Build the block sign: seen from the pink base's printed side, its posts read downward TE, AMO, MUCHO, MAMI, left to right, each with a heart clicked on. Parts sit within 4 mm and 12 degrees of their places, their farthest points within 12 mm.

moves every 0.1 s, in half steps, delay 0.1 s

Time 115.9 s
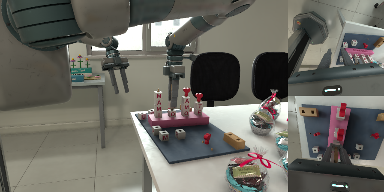C515 R530569468498600499519499402028e554470393 L473559493526587457586500551041e377483548

R499506498500500500513
hold
hold
hold
R501494497
R501478497
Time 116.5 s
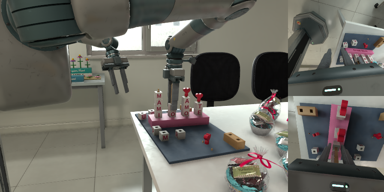C515 R530570468498600499519499402041e554471393 L473559493526587457586500551041e377483548

R501456497
R495420496502498499500
R488392496502496499500
R468374500502494499500
R451376507500492500500
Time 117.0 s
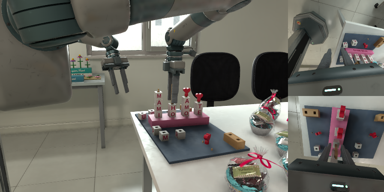C515 R529557468498600499520500402041e553461391 L473559493526587457586500551041e377483548

R431410523500492500500
R417454542500492500500
R419512566499490498500
R429554580500490500500
R447588588502490499500
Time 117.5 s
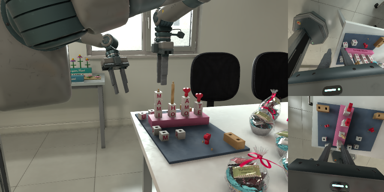C515 R515545476499600499526499404041e545458402 L473559493526587457586500551041e377483548

R463604584502490499500
R479618568503490498500e456588577
R488622550503490498500e465588558
R495610528e477576538
R498586511e485558525
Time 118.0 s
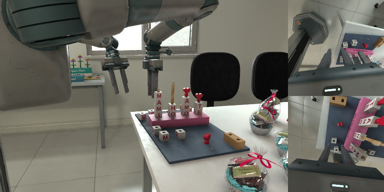C515 R509568491500600499533499406041e536474416 L473559493526587457586500551041e377483548

R501552502e494536512
hold
hold
hold
hold
